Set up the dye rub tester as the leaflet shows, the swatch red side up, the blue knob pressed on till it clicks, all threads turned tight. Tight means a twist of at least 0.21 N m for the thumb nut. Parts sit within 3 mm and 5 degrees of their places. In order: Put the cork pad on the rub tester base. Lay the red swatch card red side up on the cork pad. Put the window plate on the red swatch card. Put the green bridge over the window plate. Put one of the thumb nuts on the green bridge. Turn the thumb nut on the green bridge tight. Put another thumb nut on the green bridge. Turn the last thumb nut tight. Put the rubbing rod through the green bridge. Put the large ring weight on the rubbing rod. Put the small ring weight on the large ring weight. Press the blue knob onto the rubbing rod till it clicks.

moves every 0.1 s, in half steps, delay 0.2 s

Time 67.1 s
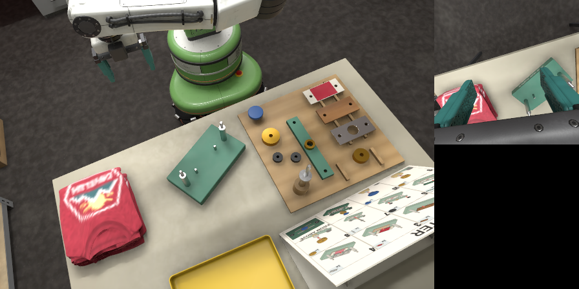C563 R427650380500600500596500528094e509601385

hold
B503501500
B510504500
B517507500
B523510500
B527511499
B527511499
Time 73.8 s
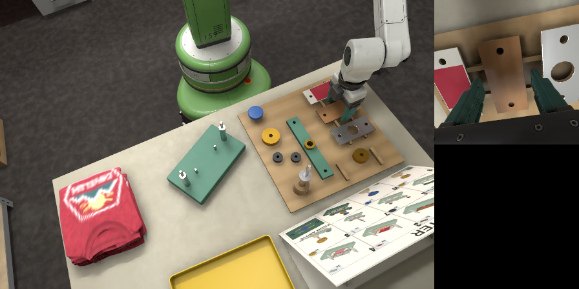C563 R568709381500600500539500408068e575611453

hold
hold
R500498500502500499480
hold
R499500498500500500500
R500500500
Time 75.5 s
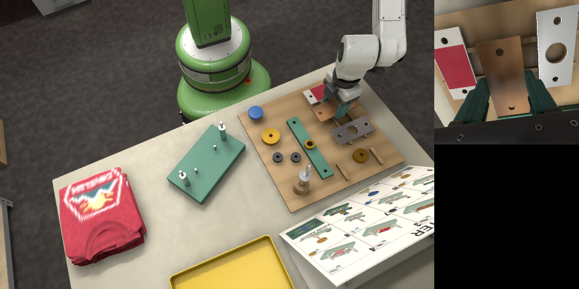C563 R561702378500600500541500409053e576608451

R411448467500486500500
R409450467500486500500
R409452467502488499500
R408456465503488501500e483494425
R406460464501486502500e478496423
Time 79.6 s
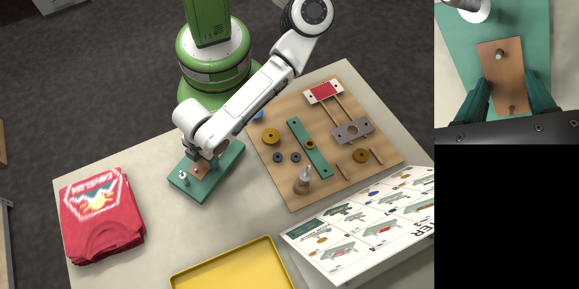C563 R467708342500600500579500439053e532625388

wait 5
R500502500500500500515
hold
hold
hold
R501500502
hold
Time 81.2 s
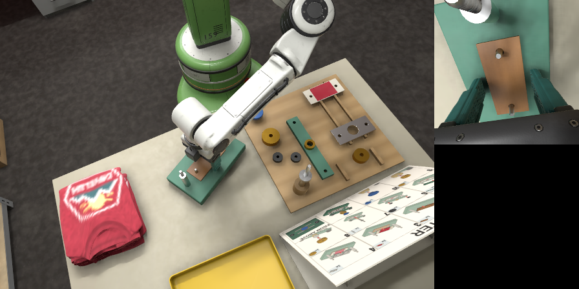C563 R467706342500600500579500439068e532625388

hold
R501474502
R506446504
R519420510500504500500e535458498
R533410520500510500500e548448504
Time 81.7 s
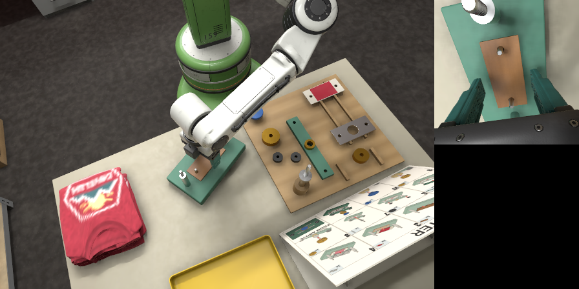C563 R467703342500600500580500439068e534623387

R552416532500514500500
R570430545502514499500
R585452552502514499500
R591470556502516499500e579470571
R594486559502516499500e577472581
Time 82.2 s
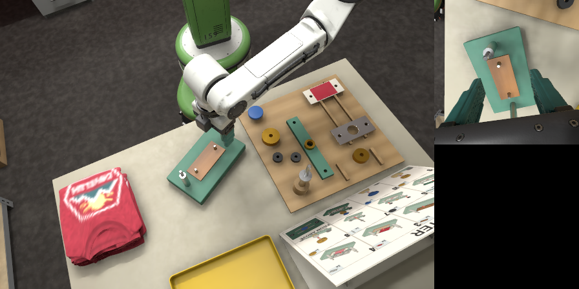C563 R478682349500600500574500433068e548612392

R596496558500514500500e572476591
R596506558500514500500
R596514558502516499500
R594520557502516499500
R594522557500514500500
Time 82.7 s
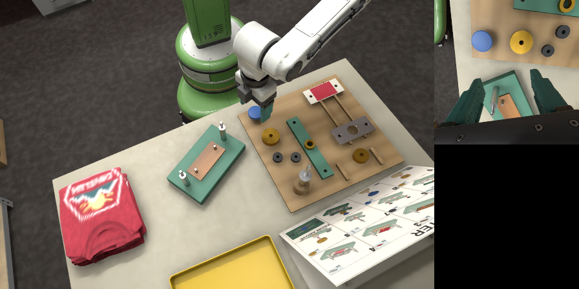C563 R504678365500600499564500423068e568606415

R591526556500514500500e531480597
R591532556500514500500e526476593
R591536556502514499500
R591536556502514499500
R590538552500514500500
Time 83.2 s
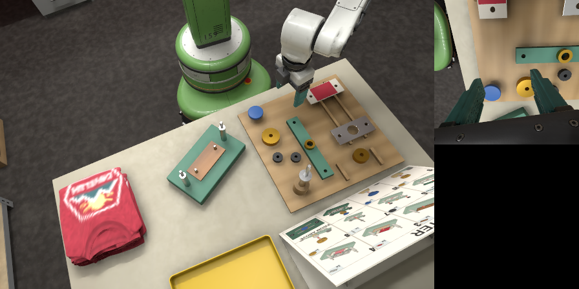C563 R531686382500600500551500414068e578601442

R587544551500514500500
R580546549500512500500
R570544545499508498500
R552536532499504498500
R532528518500502500500
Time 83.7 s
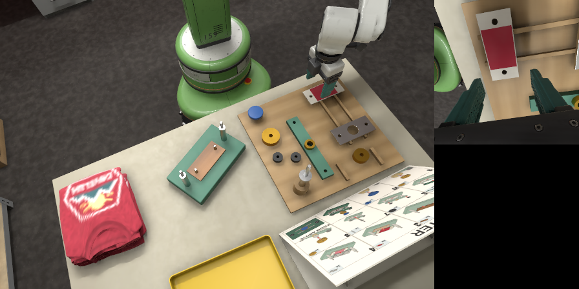C563 R555698396500600500540501408068e579599463

R514516510
hold
hold
hold
hold
hold
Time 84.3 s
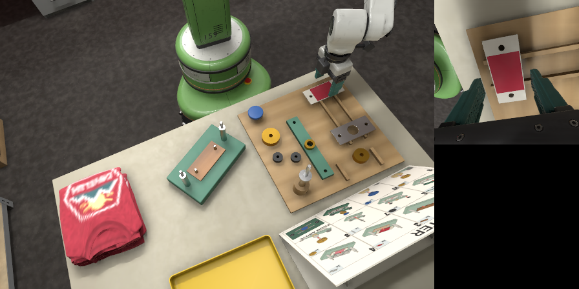C563 R561703400500600500539500408068e578601468

R499498498
hold
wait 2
R498512501
R498526501
R498530501e497516492
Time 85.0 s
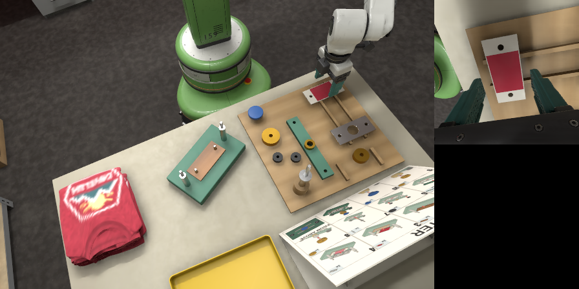C563 R561703399500600500539500408068e578601468

R500528500e497514492
R500522500e496514495
R500516500e497510497
R500508500
hold
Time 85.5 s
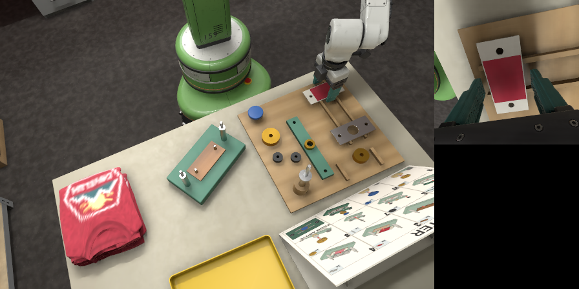C563 R560710399500600500539500408068e577605466

hold
R500498500500500500480
hold
hold
R498500501
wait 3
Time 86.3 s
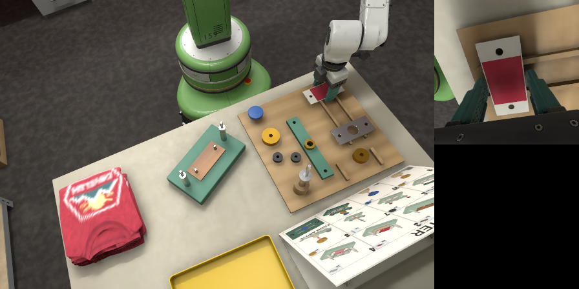C563 R560711399500600500539500408054e576606466

hold
R499496498500500500492
R492480495
R479460489500498500500
R457446475500494500500
R437442461500490500500
R423442454500488500500
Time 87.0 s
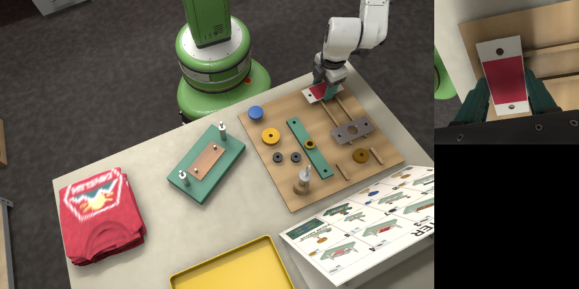C563 R558707398500600500539500408053e577604465

R421444452500488500500
R418448451500488500500e500498430
R417450449500486500500e497498422
R416452450500486500500
R416454450500486500500
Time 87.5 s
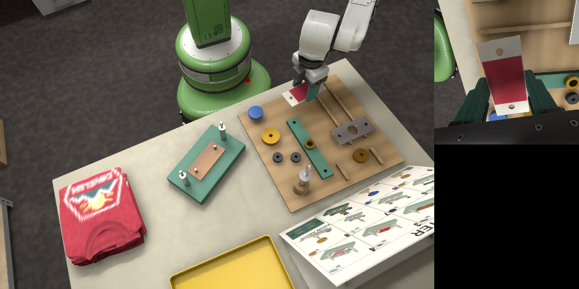C563 R541693388500600500548500412053e578602452

R415458448500488500500
R414462446500488500500
R412464447500486500500e467508405
R410468448501486502500e461506406
R410474446500486500500e452508405
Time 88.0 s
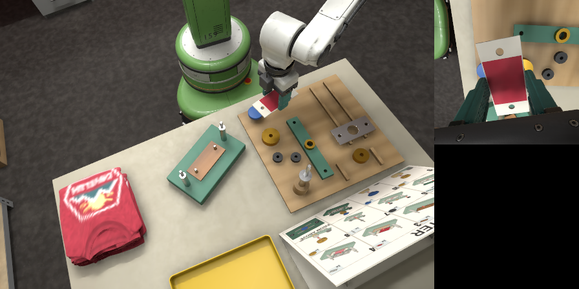C563 R516679372501600500560500420053e573604428

R409480444498488501500e445510407
R407488445498488501500e438512412
R410498446500486500500e431514417
R410516446500486500500e426520425
R415532448498488501500e423526437
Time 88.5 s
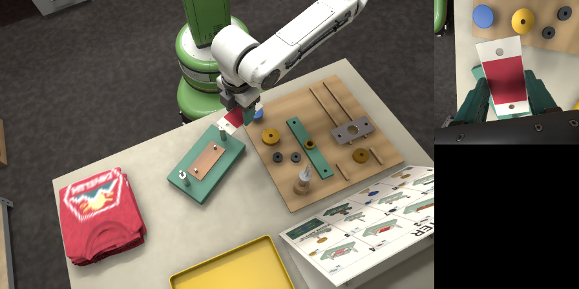C563 R491673357500600500569500428053e559607402

R427556457498488501500e430534453
R442576464498486501500
R461586476498490501500
R478584487498494501500
R492568495
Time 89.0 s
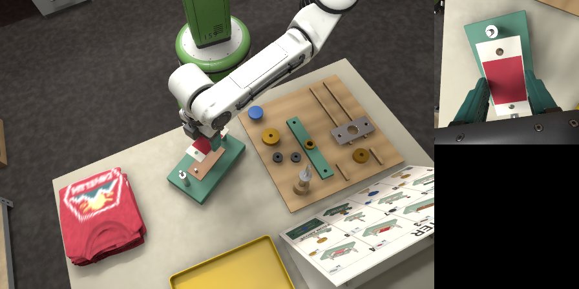C563 R470685344500600500578500438053e540615386

R499546498
R502522499
hold
hold
hold
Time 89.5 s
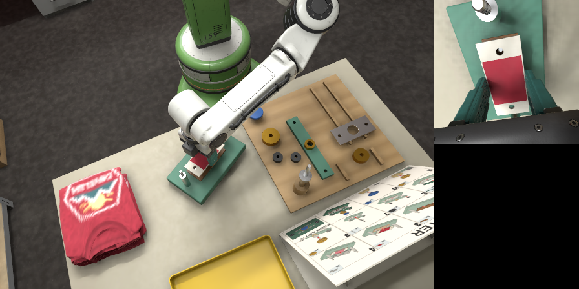C563 R467700342500600500580500440053e534623387

R500500500
R498504501
R498508501e496498495
R500510500
R502510499
R500510500
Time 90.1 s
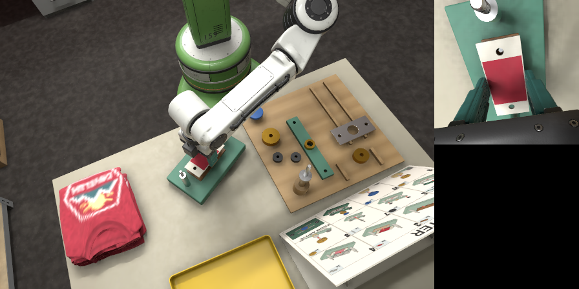C563 R467701342500600500580500440053e534623387

R500510500
R500510500
R501510502
R498510501
R498512501
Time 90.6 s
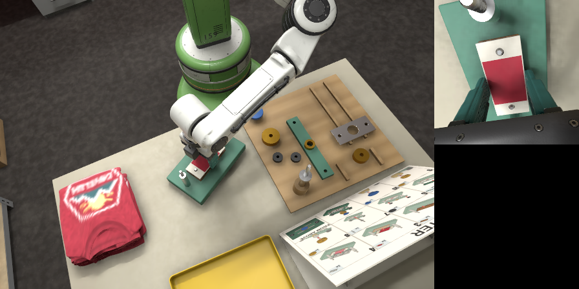C563 R467704342500600500580500440053e533624387

R500508500
hold
R500500500
hold
hold
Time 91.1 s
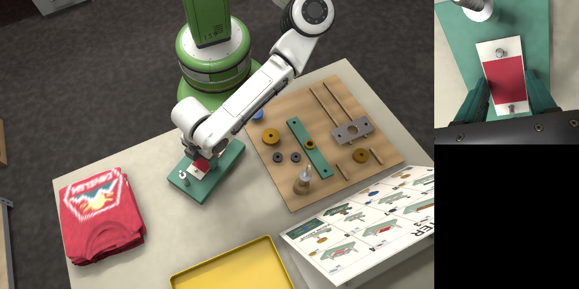C563 R467707342500600500580500440053e532625388

R500500500500500500515
hold
hold
hold
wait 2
R501494502
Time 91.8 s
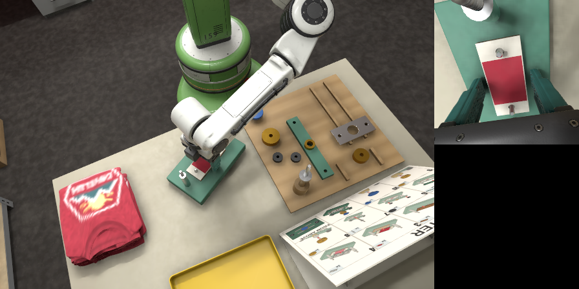C563 R467707342500600500580500440068e532625388

R501476502
R503454501
R511430502500504500500
R527412503500508500500e537450497
R550414507502512499500
R569428513502514499500
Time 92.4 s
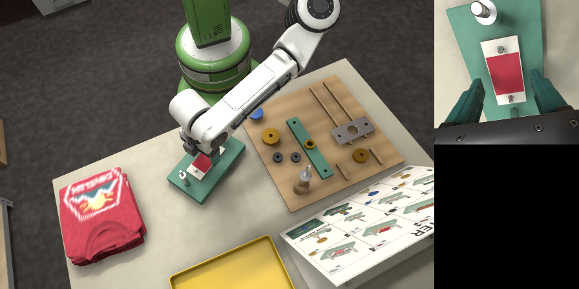C563 R467700342500600500580500439068e535622387

R583448516500514500500
R594464519500514500500e570468551
R601480518502514499500e568470556
R601490518502512499500e561478561
R601500520500512500500e556484567
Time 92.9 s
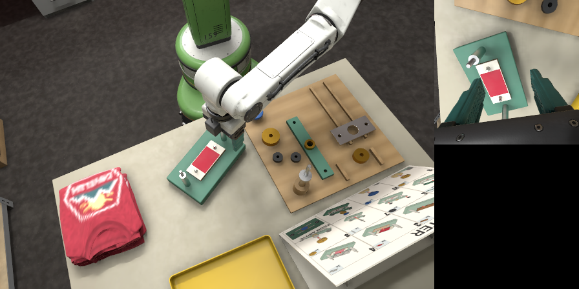C563 R484681345500600499572500431068e552610395

R603506520500514500500
R603510520500514500500
R601516518500514500500
R601520518500514500500e530490559
R601522518502512499500
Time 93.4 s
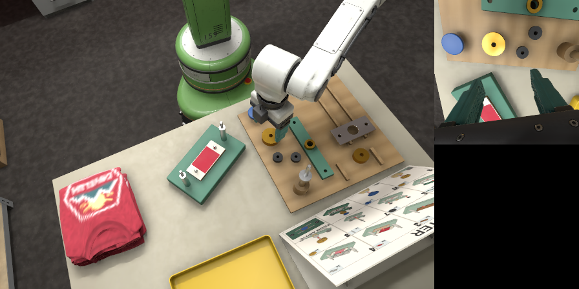C563 R515680351500600500561500421068e567606414

R601524518500512500500
R598528517500514500500
R599532519499514498500
R596534518499514498500e510502539
R596536518500514500500e507504531
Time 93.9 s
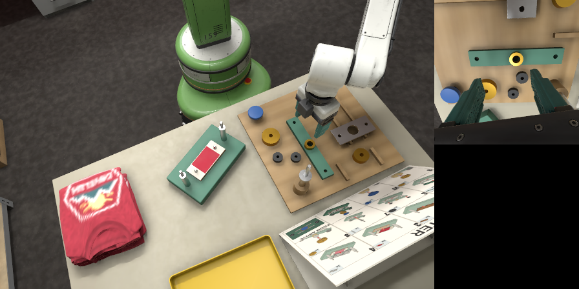C563 R542687356499600500551501414068e574605429

R594538517500512500500e503510526
R585538516500510500500e499514522
R573538514499508498500e497516514
R553534510e496516508
R532526507
